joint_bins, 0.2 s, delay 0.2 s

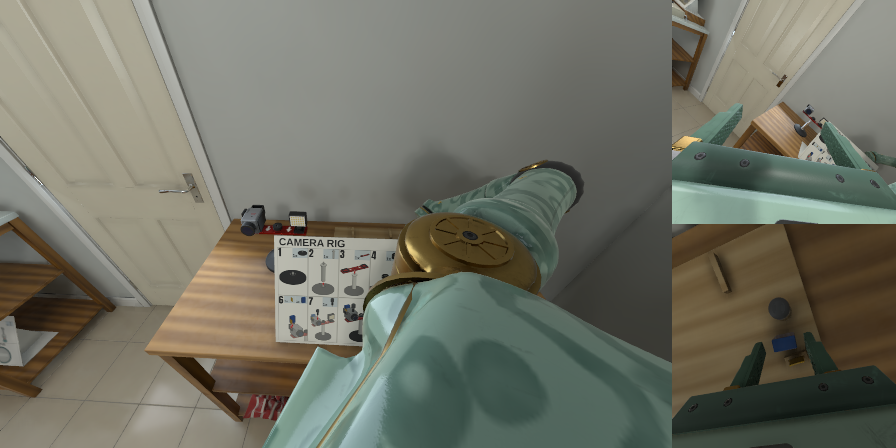R joints 92 117 -133 84 -113 39 42, 84 -735 63, 9 -29 -95, -96 -29 0, 54. L joints -25 44 25 137 -86 43 -33, 370 249 344, 68 -73 -7, -64 -64 43, 110. Torso joints 456. Base. Head -63 38. Camera 71 -77 646, 36 -70 -62, -89 -46 0

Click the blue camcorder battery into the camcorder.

128 128 128 128 128 128 128 126 128 128 128 128 128 128 128 255 128 128 128 128 128 128
